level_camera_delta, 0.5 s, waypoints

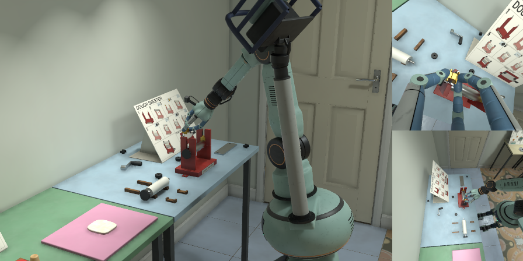R -41 616 2012, -61 74 29, 44 1 90, 12, tips 0 -26 148, 6 5 146, -7 5 146. Base. Camera 835, 0 30 95, 100 1 0

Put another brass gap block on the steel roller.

R511514506500504498488t500512496i496494497m505493496 B500500500
